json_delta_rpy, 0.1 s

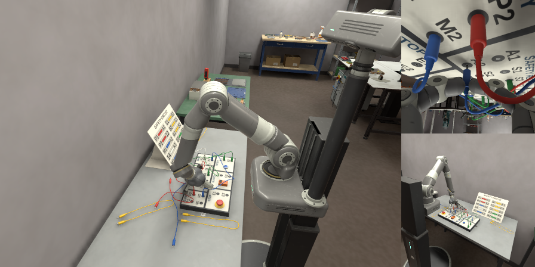R 392 -117 922, -36 -53 -76, 83 -56 0, 4, tips 0 -16 159, 30 126 156, 0 11 161, -30 126 155. Base. Camera 303 886 1844, 10 -85 -51, -99 -13 2

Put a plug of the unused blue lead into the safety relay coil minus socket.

{"arm": {"grip": 0.00}}
